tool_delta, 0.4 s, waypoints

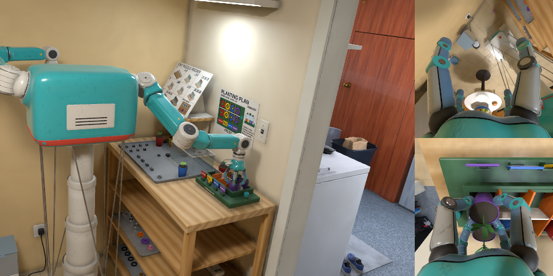R 229 783 1668, 0 100 -2, 20 2 98, 46, tips 0 -30 123, 30 0 123, 0 30 123, -30 0 123. L -745 507 1879, 0 100 0, 85 0 53, 126, tips 0 73 123, 73 0 123, 0 -73 123, -73 0 123. Base. Camera 872, 4 32 95, 99 -12 0

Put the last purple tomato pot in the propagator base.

R500500502500500500502t500498500i502500500m500502500r498500500 L500500500500500500500 B500500500
